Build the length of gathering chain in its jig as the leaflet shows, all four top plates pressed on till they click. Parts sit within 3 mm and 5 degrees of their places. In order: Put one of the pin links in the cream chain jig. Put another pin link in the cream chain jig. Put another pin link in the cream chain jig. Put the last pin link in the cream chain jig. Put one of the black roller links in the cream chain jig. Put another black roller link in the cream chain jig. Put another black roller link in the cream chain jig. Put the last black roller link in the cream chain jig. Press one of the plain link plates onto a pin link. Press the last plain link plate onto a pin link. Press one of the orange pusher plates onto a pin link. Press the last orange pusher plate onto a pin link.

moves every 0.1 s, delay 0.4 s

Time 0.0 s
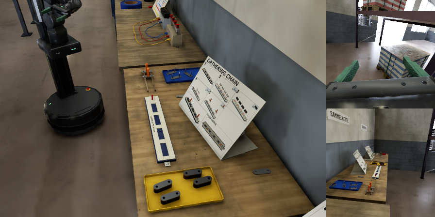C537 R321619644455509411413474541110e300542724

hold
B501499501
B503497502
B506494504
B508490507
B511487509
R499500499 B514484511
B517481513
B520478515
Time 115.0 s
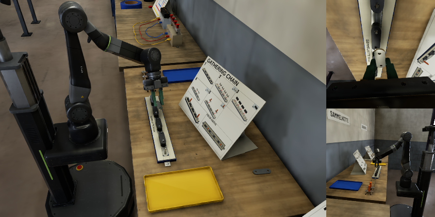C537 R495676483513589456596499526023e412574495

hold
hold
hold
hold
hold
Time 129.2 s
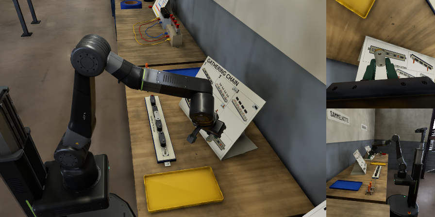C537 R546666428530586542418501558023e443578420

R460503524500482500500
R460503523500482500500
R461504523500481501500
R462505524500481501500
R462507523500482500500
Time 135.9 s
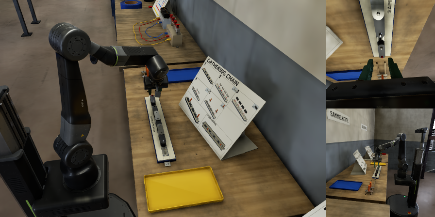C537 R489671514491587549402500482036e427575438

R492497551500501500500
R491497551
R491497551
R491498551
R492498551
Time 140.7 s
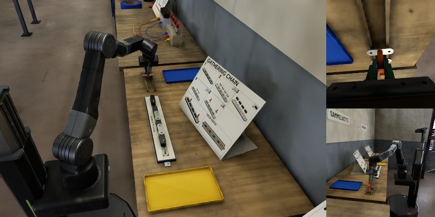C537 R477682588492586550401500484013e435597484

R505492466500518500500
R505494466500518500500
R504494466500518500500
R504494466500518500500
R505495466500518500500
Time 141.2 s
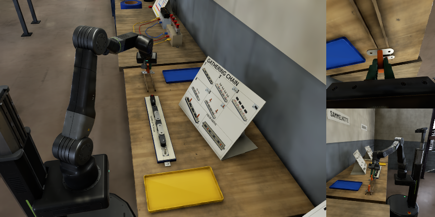C537 R479673574506586550401500512013e429586469

R505496466499518500500
R504496466499518500500
R504496466500518500500
R505496466500518499500
R505497466500518499500
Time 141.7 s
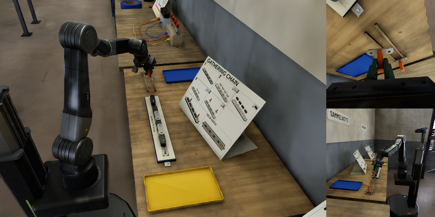C537 R482670555523586546410500545013e424580456

R505498467500518500500
R505498466500518500500
R505498466500518500500
R505498465500518500500
R505499466500518500500
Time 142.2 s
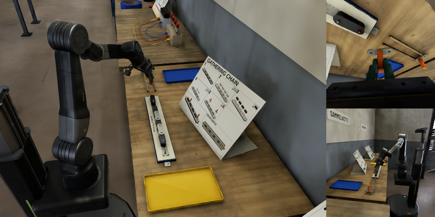C537 R485669537537586535431500572013e420576445

R505501466500518500500
R505502467500517500500
R504504470500516500500
R504507475500513500500
R503510484500509500500
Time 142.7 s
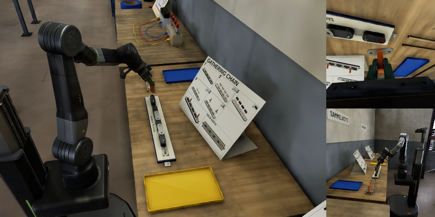C537 R488668518547586521459500591013e417574437

R501511491
R500507496500502500500
hold
hold
hold
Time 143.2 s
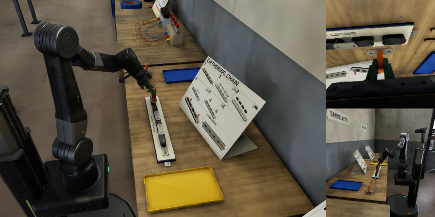C537 R490672506550586509482500598013e417574436

hold
hold
R500499500
hold
R500500500
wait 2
R501504498500499500500
R501508498500498501500
R501507499
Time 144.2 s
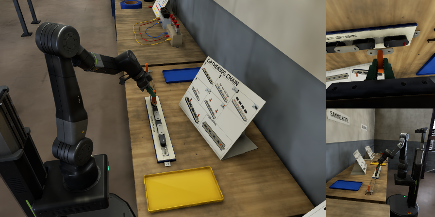C537 R490674505550586509483500599013e417574436

R500505500
R500504499
R500504499
R500505499
R500505499
R500506499
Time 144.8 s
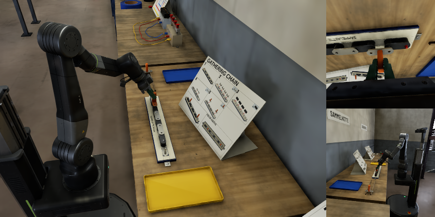C537 R490677505549586509482500598013e418574438

R500506499
R500506499
hold
hold
R501501499
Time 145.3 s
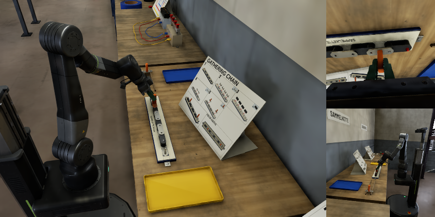C537 R490679505550586509482500598013e419575439

R501497499
R500496499
hold
hold
hold
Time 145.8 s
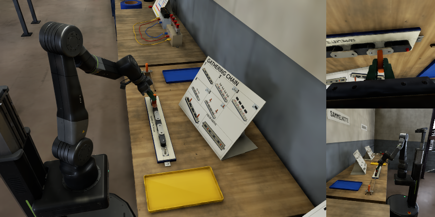C537 R490679505549587509482500598013e419575439

R500499499499501499500
R500501499499501499514
R500501500500500500513
R500500499500500500500
hold
hold
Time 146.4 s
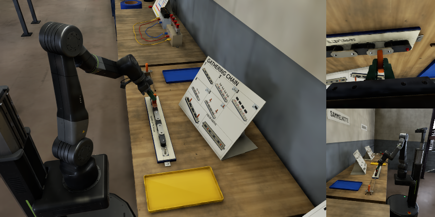C537 R490679505550586508482501598013e419575439

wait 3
R500492499
R500483500
R499473502500498500500
R498468508500496500510
R496474521500490500500
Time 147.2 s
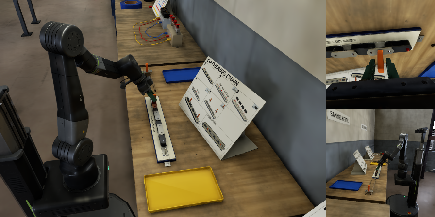C537 R490679505550586508482501598026e419575439

R495484533500485500500
R495492539500482500500
R494496540500481500500
R494498540501482500500
R494499539501482500500
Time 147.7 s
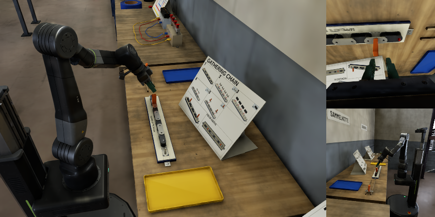C537 R489665512549586514471501596026e417574436

R494499539501481500500
R493499539501481500500
R493499539501482500500
R494500539500482500500
R494501539500482500500
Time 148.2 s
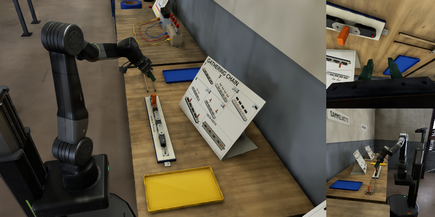C537 R486664535541586530440501580036e420576446

R494501539501482500500
R493501539501481500500
R493501539501481500500
R494502539501482500500
R494502539500482500500
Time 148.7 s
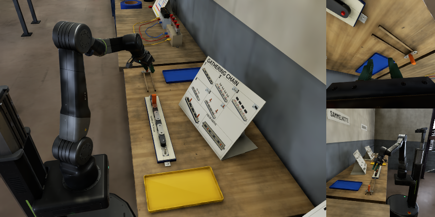C537 R482664557528586542416501555036e424581459

R494503539500481500500
R493503539501481501500
R493504538501482501500
R494505537501483500500
R495508534501484500500
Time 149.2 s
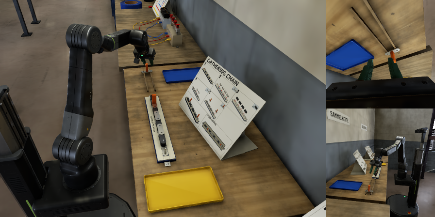C537 R479666579512586549402501522036e429589475

R495510529501486500500
R497511518501491500500
R498511508500496500500
R499506502
hold
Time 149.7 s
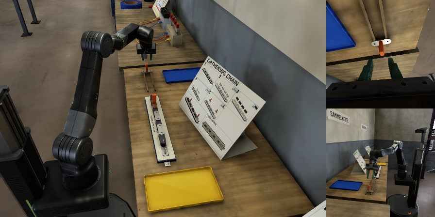C537 R475670600494586551401500489036e435603491

R499499499501500500500
hold
hold
hold
hold
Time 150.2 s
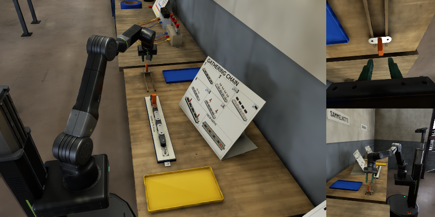C537 R475674604491586550401500483036e436606494

R499498498
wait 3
R499505499
R499512500500499500500
R499515500
R499515499
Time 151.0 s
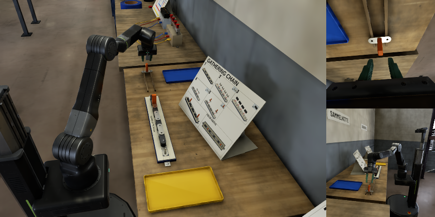C537 R475674604491586551401500483036e436605494

R499515499
R500515499
R500513499
R500509499
R499505499
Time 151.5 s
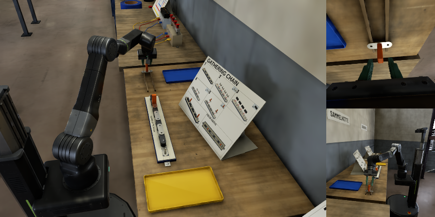C537 R474682604491586551402500482036e436607495

hold
hold
R500499499500500500464
hold
hold
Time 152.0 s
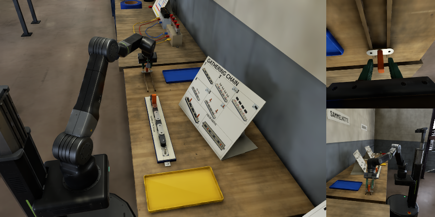C537 R474687604491586551402500482036e436608496

R499499498
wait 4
R499491499
R499482499
R500470495501501500500
R502463488501503500500
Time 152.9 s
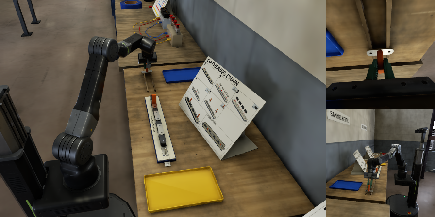C537 R474687604491586551402500482013e437608496

R504463474500506500500
R506468461500510500500
R507477451500512500500
R508485447500513500500
R508491446499514500500
